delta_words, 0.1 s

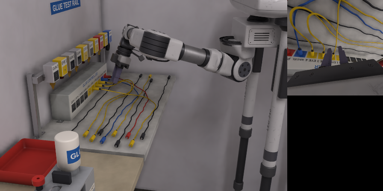R -135 486 1474, -35 93 -13, 34 0 -94, 21. Base. Camera 573, 0 36 93, 100 1 0

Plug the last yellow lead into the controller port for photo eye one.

R right 6 down 1 near 65 ccw 9 B500500500
